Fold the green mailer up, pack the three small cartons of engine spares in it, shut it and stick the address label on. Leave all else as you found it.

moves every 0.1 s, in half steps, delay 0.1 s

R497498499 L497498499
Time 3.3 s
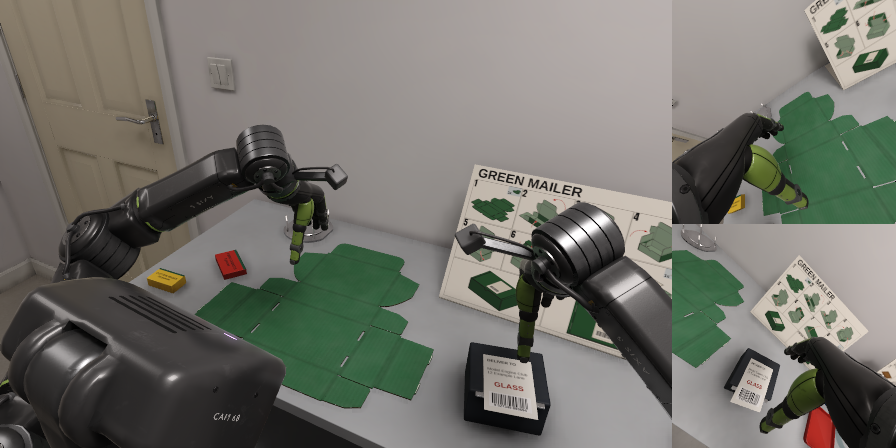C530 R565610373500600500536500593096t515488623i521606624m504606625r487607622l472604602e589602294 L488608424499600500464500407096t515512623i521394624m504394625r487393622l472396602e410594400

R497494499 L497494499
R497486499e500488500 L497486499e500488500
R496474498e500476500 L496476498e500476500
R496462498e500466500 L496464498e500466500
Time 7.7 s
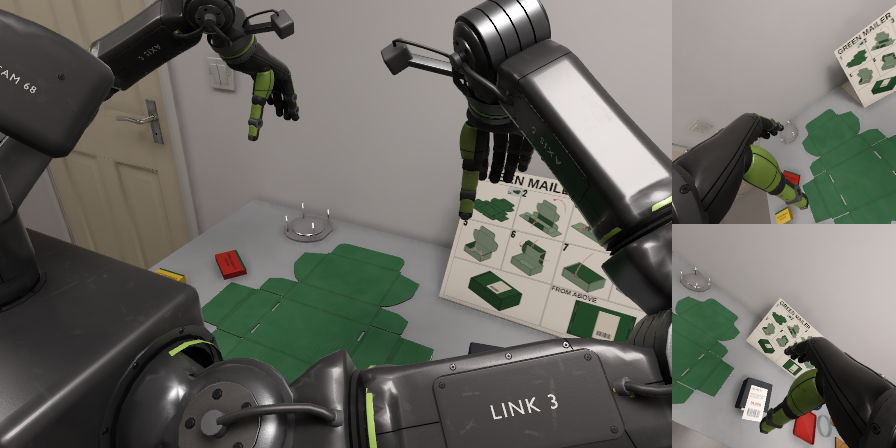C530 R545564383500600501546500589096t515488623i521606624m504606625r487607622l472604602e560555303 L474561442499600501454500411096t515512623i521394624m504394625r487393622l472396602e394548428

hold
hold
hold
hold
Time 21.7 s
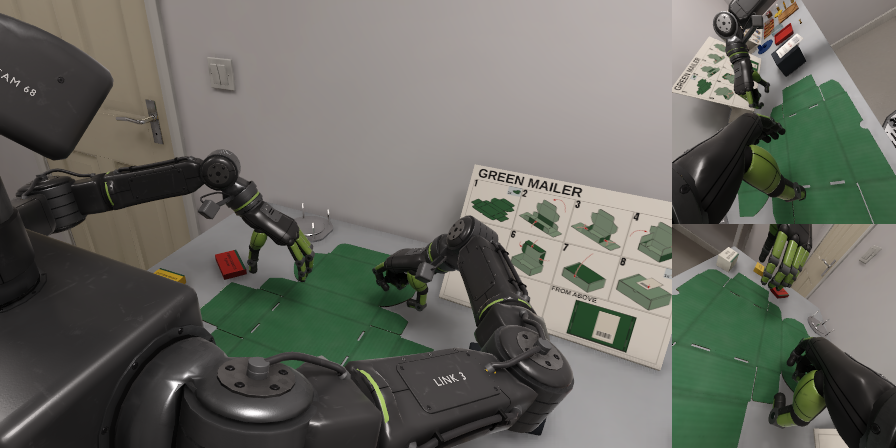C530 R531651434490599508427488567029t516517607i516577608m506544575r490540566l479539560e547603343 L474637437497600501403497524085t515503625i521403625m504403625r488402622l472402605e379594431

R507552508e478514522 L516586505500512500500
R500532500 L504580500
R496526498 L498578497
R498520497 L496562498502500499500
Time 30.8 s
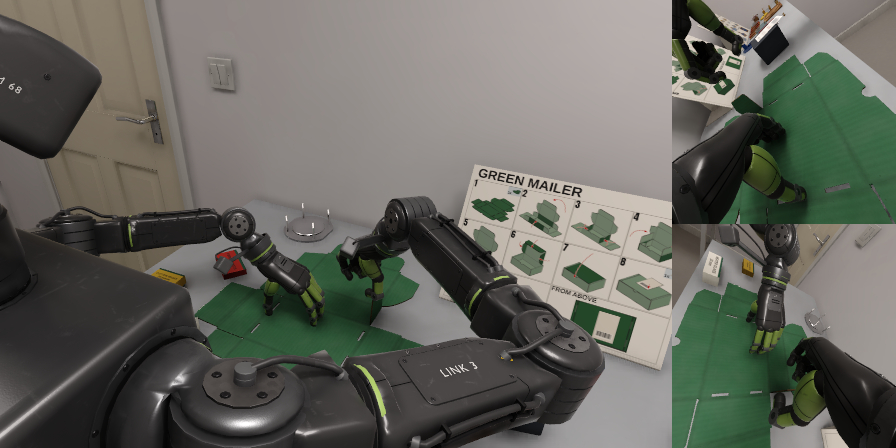C530 R510634423500600501449499586029t516517607i516577608m506544575r490540566l479539560e553592337 L477661438503600501405502530086t515504624i521403625m504404625r488402622l472402605e383607426

R447514436507562501500e504532466
R440532451510564501500
R436542460512564500500 Lt500498501
R436542465512564500500
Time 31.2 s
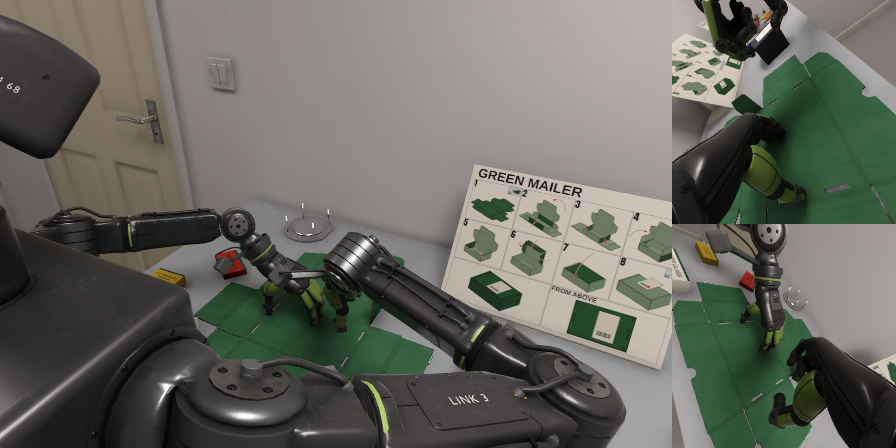C530 R496639408503600509499491600029t516517607i516577608m506544575r490540566l479539560e553601329 L477661438503600501405502530086t515504624i521403625m504404625r488402622l472402605e382607426

R437542467513562499500
R439548466513560499500 Lt500498500
R448562470509552500500 Lm496484501
R463576480506540499500e432566522 L497542499t499497500
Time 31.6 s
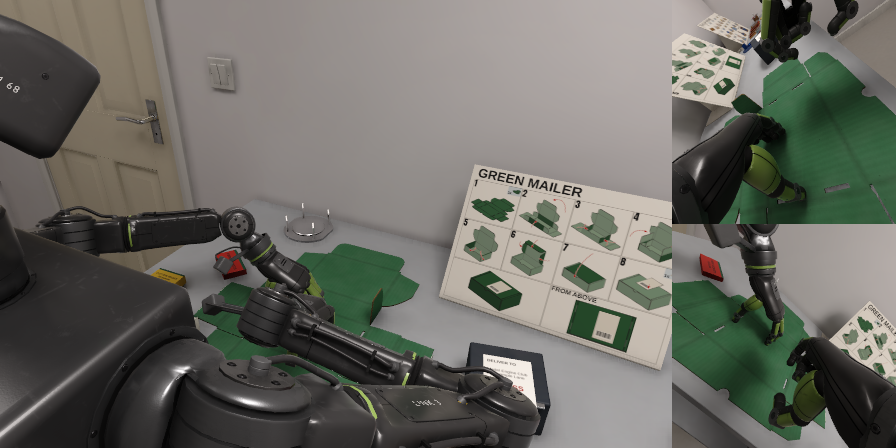C530 R484647401507598517537482591029t516517607i516577608m506544575r490540566l479539560e542615337 L477661438502600501405502530085t515504624i521403625m504404625r488402622l472402605e383607426

R481578490503522498500e461542504
R496566498
R504540502498500501500 Lm496485501
hold
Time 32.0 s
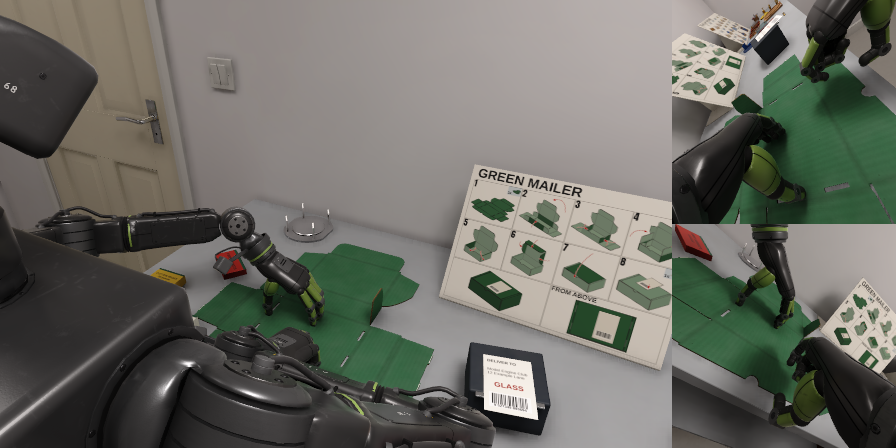C530 R480662399511598518549479584029t516517607i516577608m506544575r490540566l479539560e533625339 L477661438503600501405502530085t515504624i521403625m504403625r488402622l472402605e383607426

hold
Lt499497501m496485501
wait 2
R506502503
R507504505
R508506507 Lm496486501
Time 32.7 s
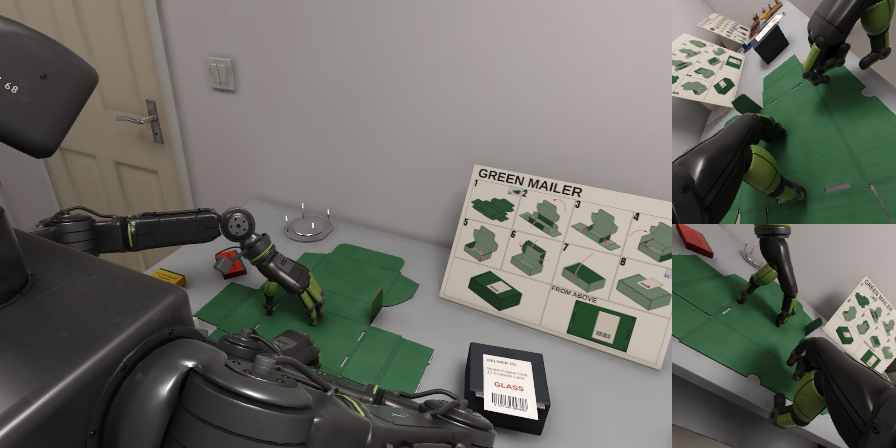C530 R480662399510598518549480585029t516517607i516577608m506544575r490540566l479539560e533626338 L477661438502600501405502530085t515503625i521403625m504404625r488402622l472402605e383607426

hold
hold
hold
R505502504
R505506504
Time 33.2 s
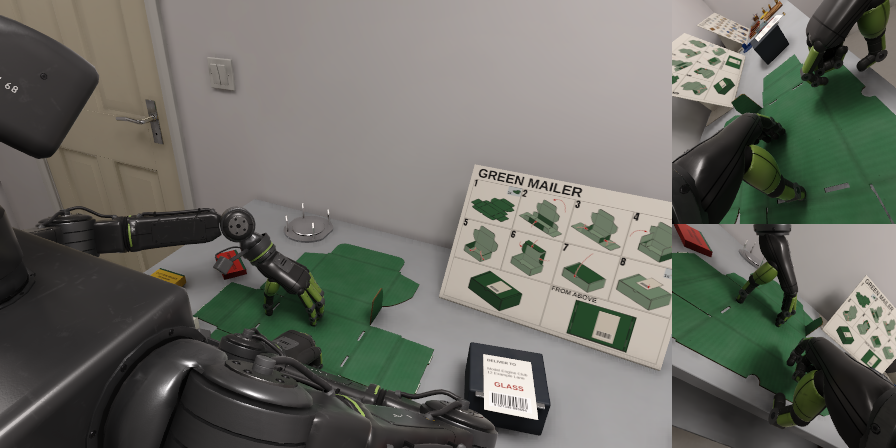C530 R480663399510598518549480585029t516517607i516577608m506544575r490540566l479539560e533626338 L477661438502600501405502530085t515503625i521403625m504404625r488402622l472402605e383607426

R505510504 Lt499497500
R505514504
R506514506
R505512504
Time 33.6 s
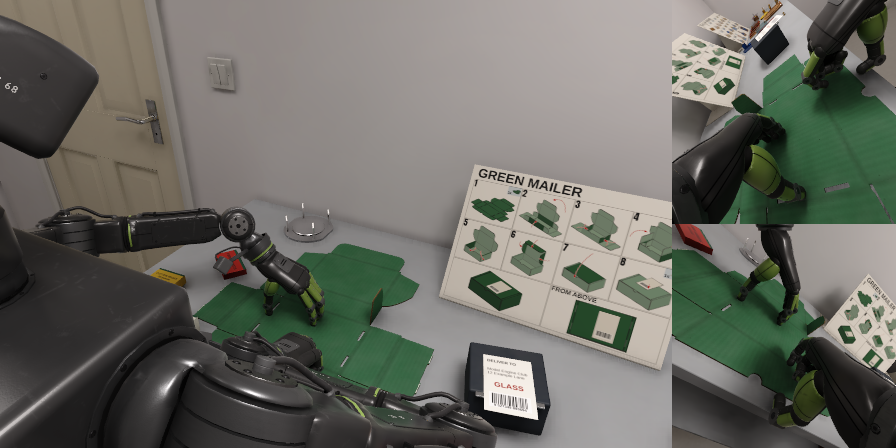C530 R481665400510598517549480585029t516517607i516577608m506544575r490540566l479539560e533626337 L477661438503600501405502530085t515504624i521403625m504404625r488402622l472402605e383607426

R504512502
R504502502
hold
Lm497487502
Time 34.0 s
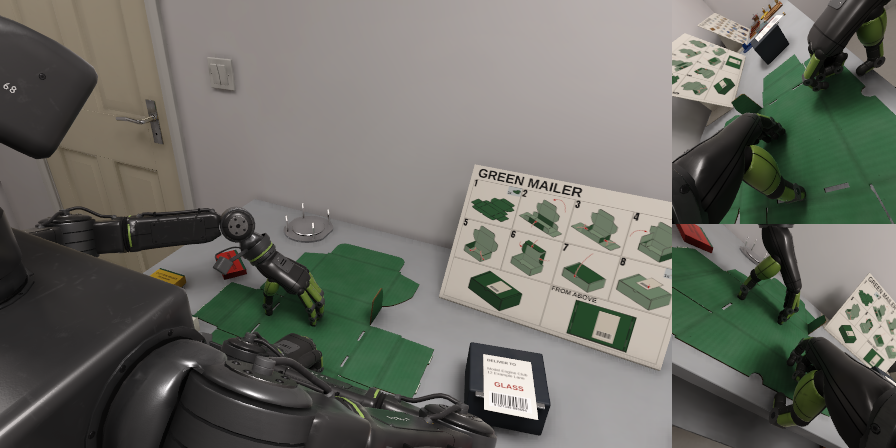C530 R481665400510598517549480585029t516517606i516577608m506544575r490540566l479539560e533626337 L477661438503600501405502530085t515504624i521403625m504404625r488402622l472402605e383607426

hold
Lt499496501
hold
R505502504
R507502508
R509502511
R510502513
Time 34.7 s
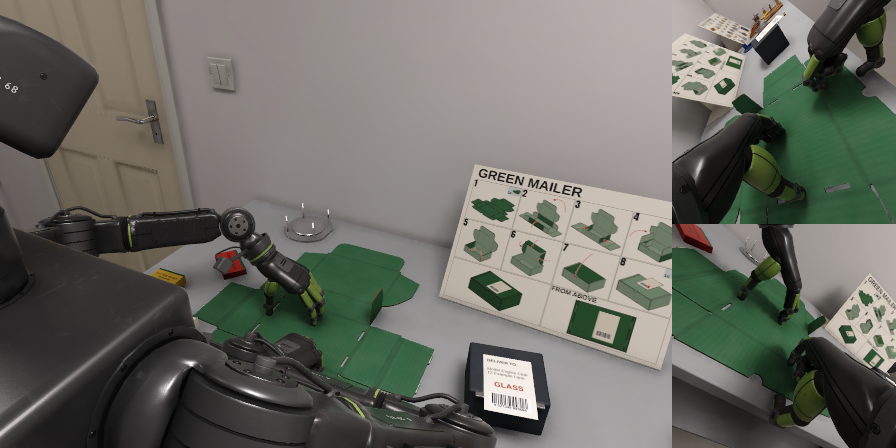C530 R481665400510598517549480585029t516517607i516577608m506544575r490540566l479539560e533626337 L477661438503600501405502530085t515503625i521403625m504404625r488402622l472402605e383607426

R510502513t501500500
R503502501 Lt499496500
hold
hold
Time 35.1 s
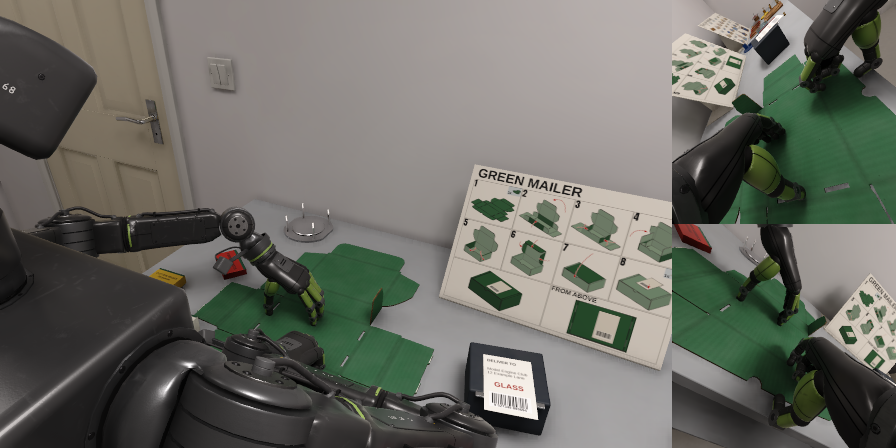C530 R481665401510598517549480585029t516517607i516577608m506544575r490540566l479539560e533626337 L477661438503600501405502530084t515503624i521403625m504404625r488402622l472402605e383607426

Lm496486501
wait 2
R508502509
R514502520
R519502529t500501500
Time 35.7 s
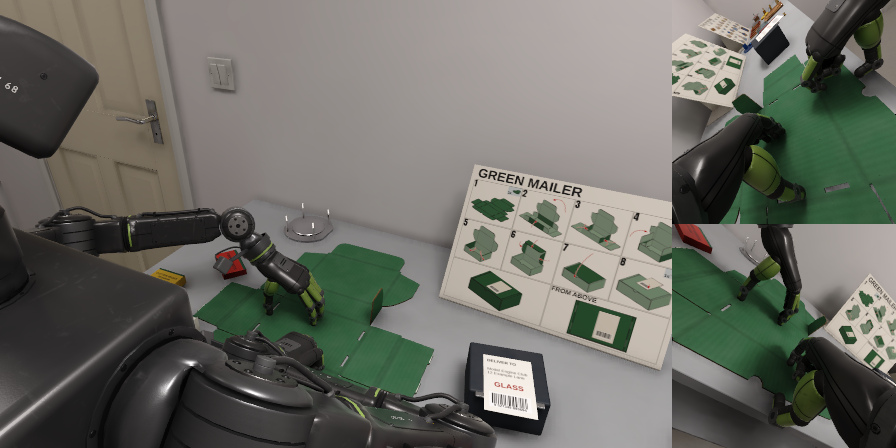C530 R481665401510598517549480585029t516516607i516577608m506544575r490540566l479539560e533626337 L477661438503600501405502530084t515503624i521403625m504403625r488402622l472402605e383607426

R519502529 Lt500498501
L495544496m499492501
R508500514 Lt503501501m500494501
R508498514503502498500t502504499 Lm502495501
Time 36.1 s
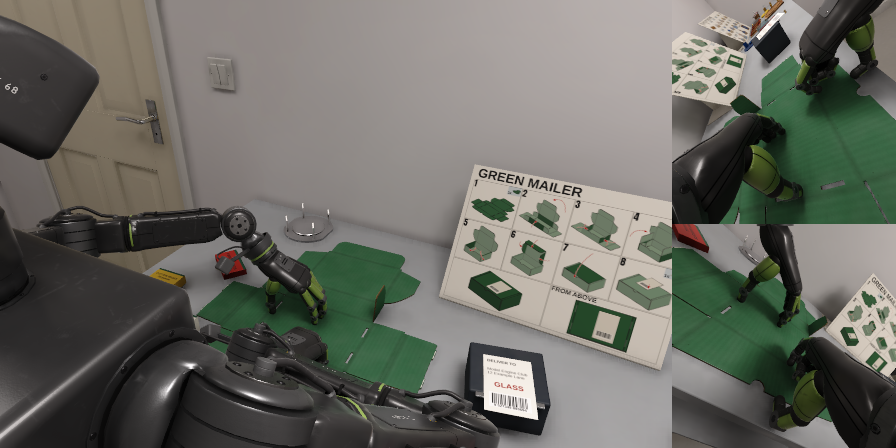C530 R483665404510598516549481585031t514514608i516577608m506544575r490540566l479539560e534626338 L477661439502600502404502529084t512500625i521403625m500398625r487402622l472402605e383607427

R509498516t502505498 Lt503499500i500502500m504497500
R510492517 Lt503492501i500505501m504502501
R511482519t503506497 Lt503484500i500509501m504504501
R511474519t503507497 Lm504505502
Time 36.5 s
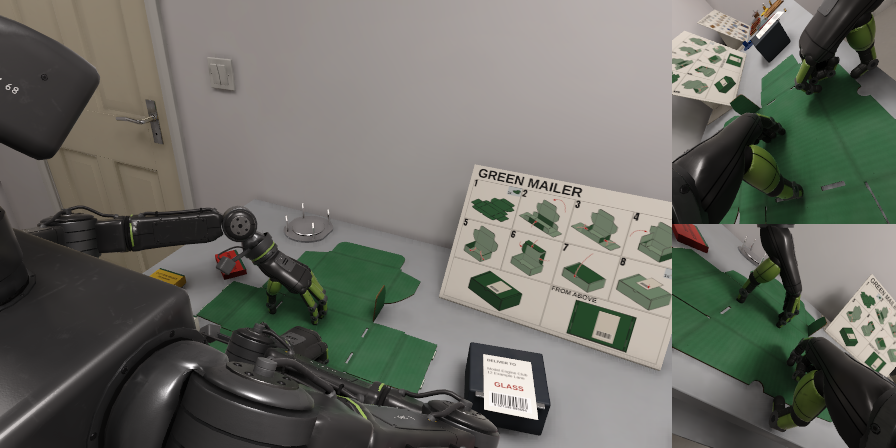C530 R483665404510598517549480585032t515514608i516577608m506544575r490540566l479539560e534625338 L477661439502600503404501528084t512500625i521404625m500398624r487402622l472402605e383607427

R508472518t502506497 Lt503487501i500508501m504505501
R504474511t500499500 Lt502490501i500506501
R507472512t499497501 Lt502494501i500504501m503504501
R508478509 Lt502497501i500503501m503503502
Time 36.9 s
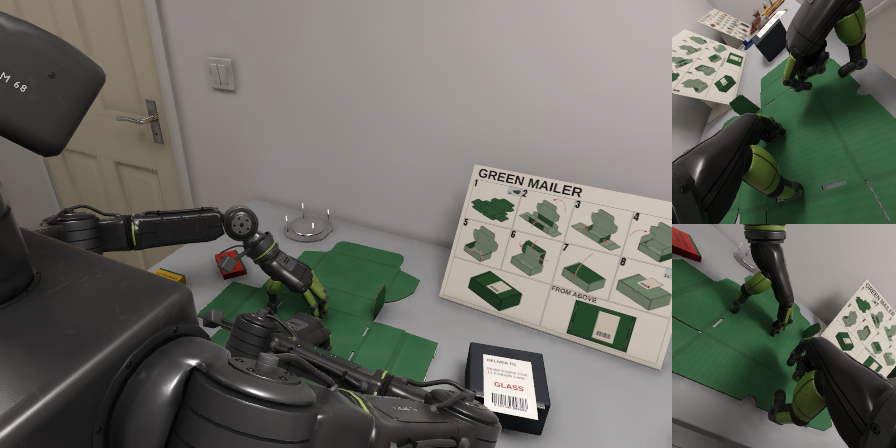C530 R485659407511598518549479584025t517520605i516577608m506544575r490540566l479539560e534624340 L478661440501600502404501528083t513499625i521404625m501398624r487402622l472402605e384607427

Lt502498500i500502500m503502501
Lt502500500
Lt502498500
Lt502499501
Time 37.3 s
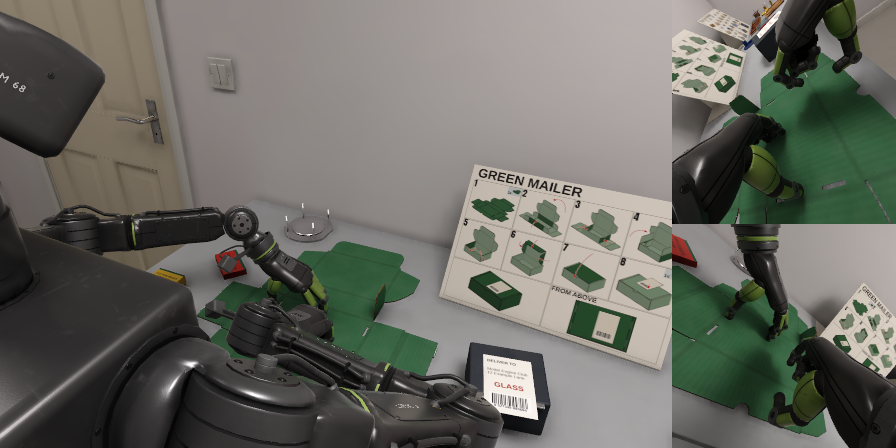C530 R485656408511598518549479584028t517517606i516577608m506544575r490540566l479539560e535622341 L478661439501600502404501528083t513500625i521404625m502399624r487402622l472402605e384607427

R496502489500498500500 Lt502500501i500501501
R491506468501494502500 Lt502501500i500500501
R489518460501494502500
R492536470e503512480 Lt502500500i500501500m502502501
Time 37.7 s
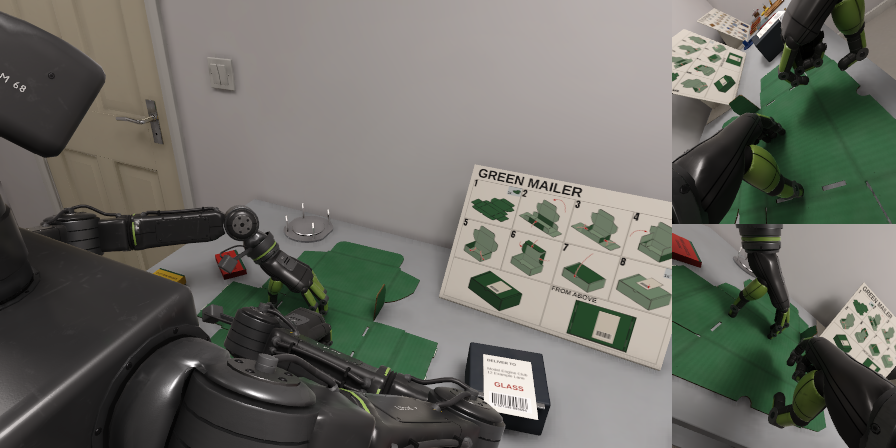C530 R484657405510598518548479585028t517517606i516577608m506544575r490540566l479539560e535623339 L478661439501600502404501529083t513499625i521404625m502399624r487402622l472402605e384607427

R495536487 Lt502497500i501502500m502503501
R500518496 Lt502498500
Lt503499500i501501500
Lt502500500m501502501
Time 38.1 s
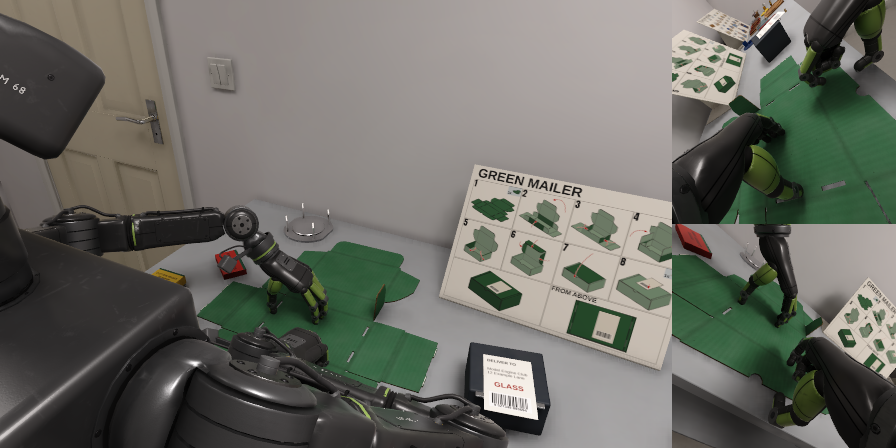C530 R483663401509598519547479586028t517517606i516577608m506544575r490540566l479539560e535625336 L478661439501600502404501529083t513500624i520404625m503399624r487402622l472402605e384607427

R501500502 Lt502501501i501500501
hold
hold
R498498501
Lt503498500i501502500m501503501
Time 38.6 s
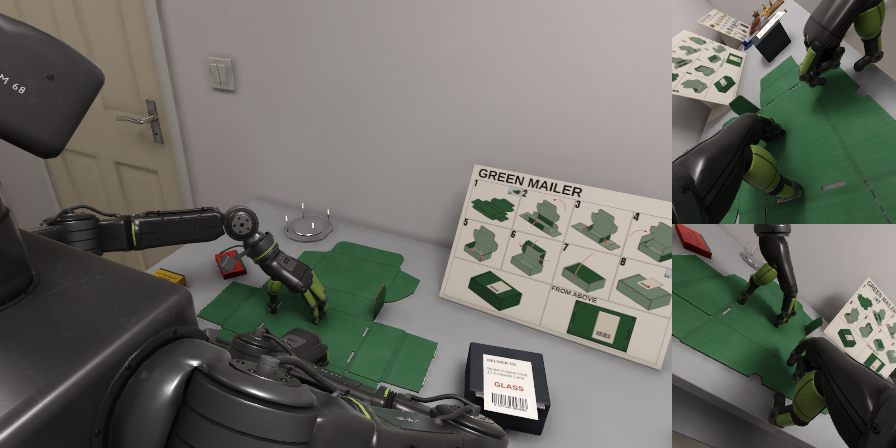C530 R483663401509598519547479586028t517517606i516577608m506544575r490540566l479539560e535625336 L478661439501600501404501529083t513499625i520405626m503399624r487402622l472402605e384607427

Lt503493500i501504500m501505501
Lt503487500i501507501m501506501
Lt503488501
R501502502 Lt503494501i501504501m501504501
R501506502 Lt502497501i501503501
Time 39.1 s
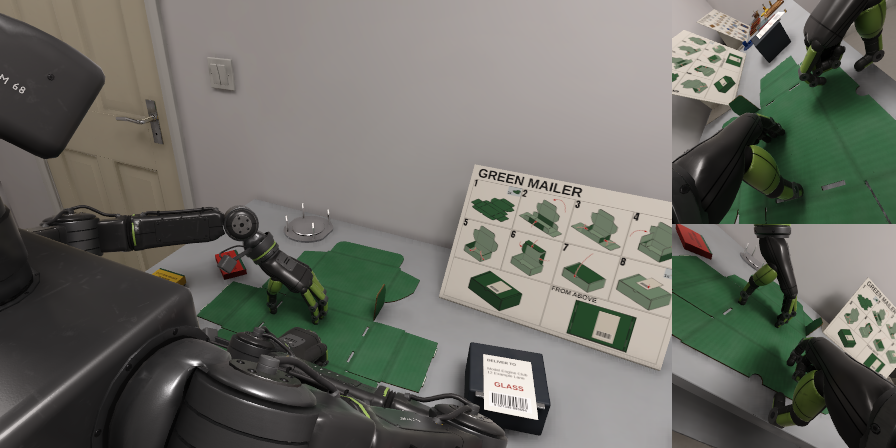C530 R483662401509598519547479586028t517517606i516577608m506544575r490540566l479539560e535625336 L478661439501600502404501529083t513499625i520404625m503399624r487402622l472402605e384607427

R501510502 Lt502498500i501502500m501503501
R502510503 Lt502499500i501501500
R502510503 Lt502500500
R501512502 Lt502501500
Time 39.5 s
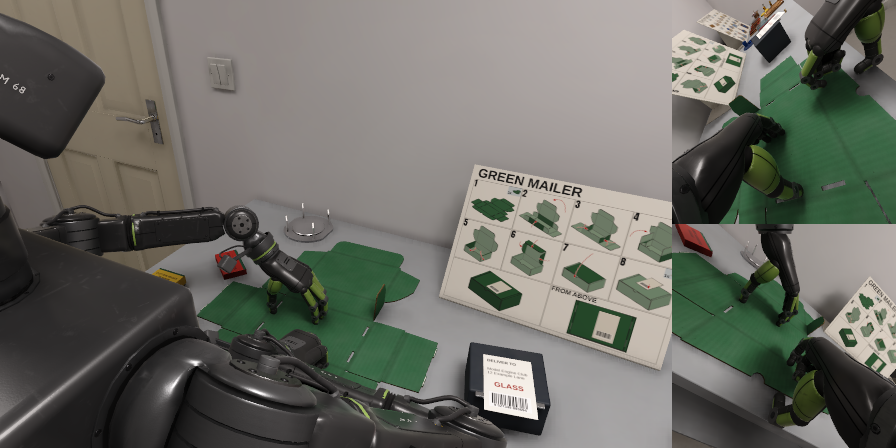C530 R483664401509598519547479586028t517517606i516577608m506544575r490540566l479539560e535626335 L478661439501600502404501529083t513500624i520404625m503399624r487402622l472402605e384607427

R500512500 Li501500500
R501500502 Lm501502501
R503500501 Lt503501500
hold
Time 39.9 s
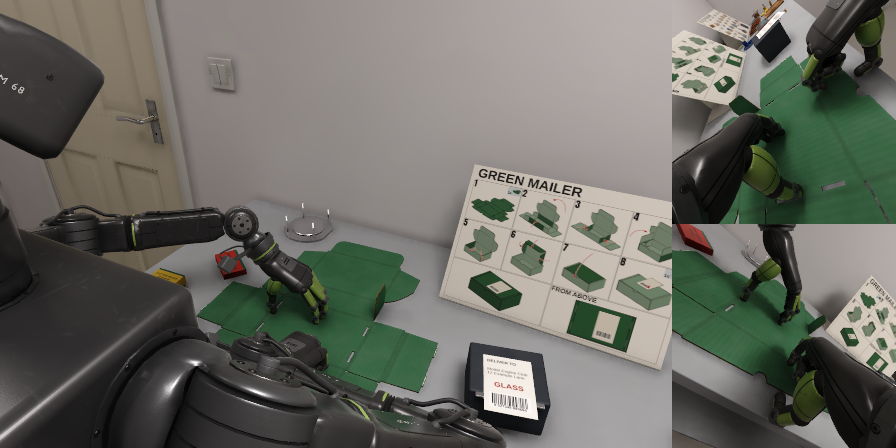C530 R483665401509598518547479586028t516518606i516577608m506544575r490540566l479539560e535626335 L478661439501600502404501529083t512500624i520404625m502399624r487402622l472402605e384607427

hold
Li501500501
hold
Rt499499500
R502500503 Lt502502500
R504500507 Li501500500
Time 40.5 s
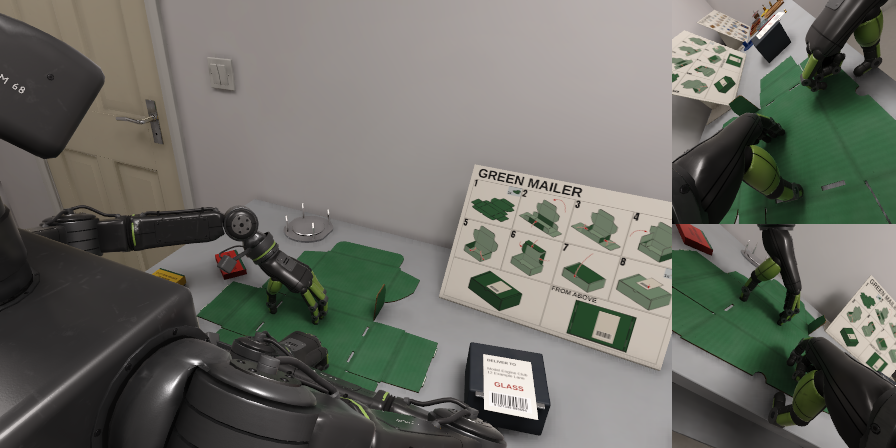C530 R483665401509598519547479586028t516517606i516577608m506544575r490540566l479539560e535626335 L478661439502600501404501529083t513500624i520404625m502399624r487402622l472402605e384607427

R506500510
R506500510t500499500
R504500511500498500500
R504500511
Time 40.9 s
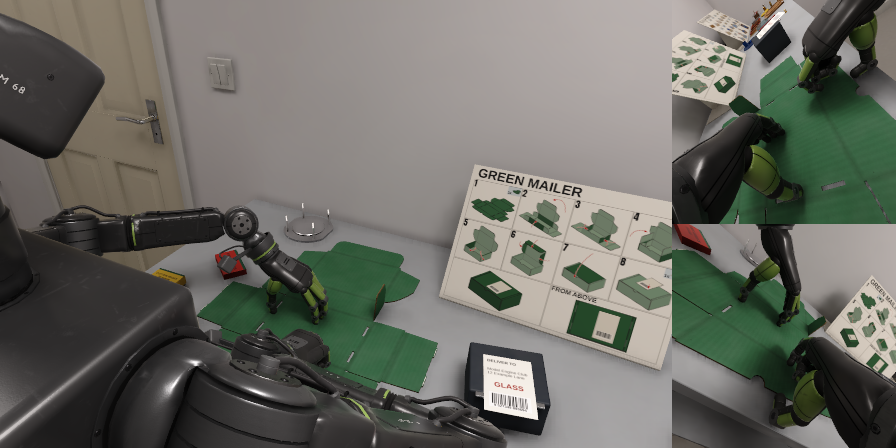C530 R484665403509598519547479586029t516517607i516577608m506544575r490540566l479539560e535626335 L478661439502600501404501529083t512500624i520404625m502399624r487402622l472402605e384607427

R501500502500500500500
Rt501501500
R500502500
hold
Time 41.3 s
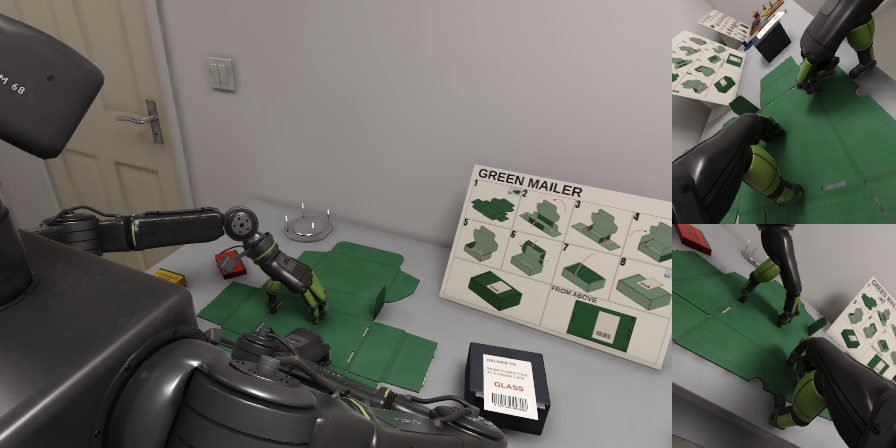C530 R484665403509598518546479586029t516516607i516577608m506544575r490540566l479539560e535626335 L478661439502600501404501529083t512500624i520404625m502399624r487402622l472402605e384607427

Rt501501500
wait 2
R507500512
R510500522t501501499
R514502529 Lm502502501
R514502529501502497500 L489544493
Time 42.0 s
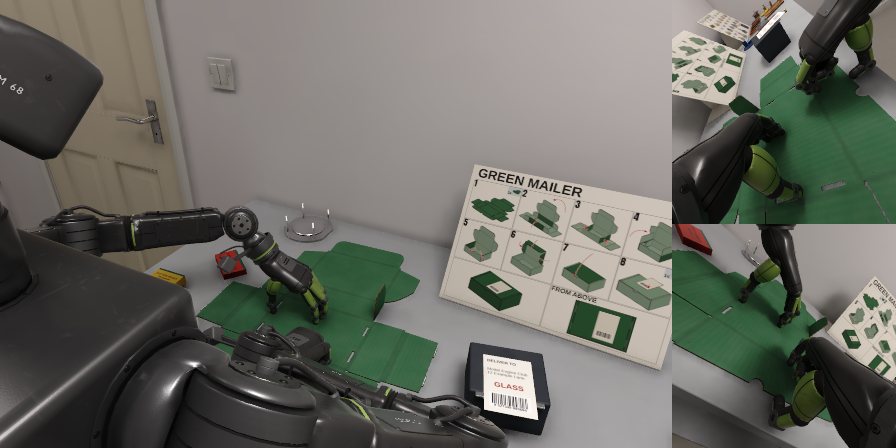C530 R484665404509598517546481587032t515514608i516577608m506544575r490540566l479539560e535625336 L478661439502600502404501529083t512500624i519404625m502399624r487402622l472402605e384607427

Rt502505498 L489546493
R511500519t502506498
R511498519t503507497 L490548490
R509496520t502508497
